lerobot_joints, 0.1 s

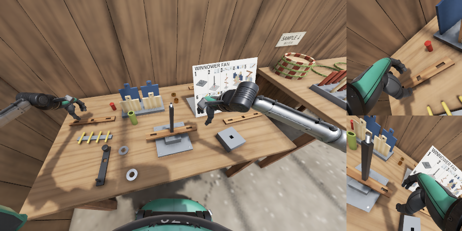R joints 56 57 -59 126 44 -72 51, 468 -128 170, -1 6 -100, 97 23 1, 52, tips 15 13 124, 23 80 126, 7 80 126, -10 41 65, -22 39 59. L joints 37 68 -35 75 67 -46 10, 555 523 84, 0 -1 -100, -99 -16 1, 52, tips 15 -13 124, 24 -80 125, 6 -80 125, -10 -40 66, -21 -39 60. Torso joints 251. Base. Head 1 42. Camera 133 2 561, 66 1 -75, 2 -100 0
{"right_j1.pos": 56.2, "right_j2.pos": 56.8, "right_j3.pos": -58.6, "right_j4.pos": 125.7, "right_j5.pos": 44.4, "right_j6.pos": -71.5, "right_j7.pos": 51.3, "right_grip.pos": 55, "right_thumb_x.pos": 14.9, "right_thumb_y.pos": 12.7, "right_thumb_z.pos": 124.5, "right_index_x.pos": 23.5, "right_index_y.pos": 79.7, "right_index_z.pos": 125.6, "right_middle_x.pos": 6.5, "right_middle_y.pos": 80.4, "right_middle_z.pos": 125.6, "right_ring_x.pos": -9.7, "right_ring_y.pos": 40.6, "right_ring_z.pos": 65.4, "right_little_x.pos": -21.5, "right_little_y.pos": 39.4, "right_little_z.pos": 59.2, "left_j1.pos": 37.0, "left_j2.pos": 67.9, "left_j3.pos": -35.4, "left_j4.pos": 74.9, "left_j5.pos": 67.0, "left_j6.pos": -45.8, "left_j7.pos": 9.8, "left_grip.pos": 54, "left_thumb_x.pos": 15.1, "left_thumb_y.pos": -13.4, "left_thumb_z.pos": 124.3, "left_index_x.pos": 23.6, "left_index_y.pos": -79.9, "left_index_z.pos": 125.4, "left_middle_x.pos": 5.9, "left_middle_y.pos": -80.2, "left_middle_z.pos": 125.1, "left_ring_x.pos": -9.8, "left_ring_y.pos": -40.1, "left_ring_z.pos": 66.0, "left_little_x.pos": -21.3, "left_little_y.pos": -39.2, "left_little_z.pos": 59.5, "t1.pos": 250.9, "forward.pos": 0.0, "left.pos": 0.0, "turn_left.pos": 0.0, "pan.pos": 0.9, "tilt.pos": 42.2}

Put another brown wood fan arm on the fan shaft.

{"right_j1.pos": 56.1, "right_j2.pos": 56.8, "right_j3.pos": -58.6, "right_j4.pos": 125.7, "right_j5.pos": 44.4, "right_j6.pos": -71.5, "right_j7.pos": 51.3, "right_grip.pos": 55, "right_thumb_x.pos": 15.0, "right_thumb_y.pos": 13.1, "right_thumb_z.pos": 124.5, "right_index_x.pos": 23.4, "right_index_y.pos": 79.9, "right_index_z.pos": 125.6, "right_middle_x.pos": 6.5, "right_middle_y.pos": 79.6, "right_middle_z.pos": 125.6, "right_ring_x.pos": -9.7, "right_ring_y.pos": 40.6, "right_ring_z.pos": 65.0, "right_little_x.pos": -21.3, "right_little_y.pos": 39.4, "right_little_z.pos": 59.0, "left_j1.pos": 37.3, "left_j2.pos": 65.7, "left_j3.pos": -35.3, "left_j4.pos": 69.5, "left_j5.pos": 68.5, "left_j6.pos": -44.1, "left_j7.pos": 5.5, "left_grip.pos": 54, "left_thumb_x.pos": 15.3, "left_thumb_y.pos": -13.6, "left_thumb_z.pos": 124.3, "left_index_x.pos": 23.6, "left_index_y.pos": -79.6, "left_index_z.pos": 125.4, "left_middle_x.pos": 5.8, "left_middle_y.pos": -79.7, "left_middle_z.pos": 125.2, "left_ring_x.pos": -10.3, "left_ring_y.pos": -40.2, "left_ring_z.pos": 66.1, "left_little_x.pos": -20.6, "left_little_y.pos": -39.2, "left_little_z.pos": 59.6, "t1.pos": 250.9, "forward.pos": 0.0, "left.pos": 0.1, "turn_left.pos": 0.0, "pan.pos": 0.9, "tilt.pos": 42.2}
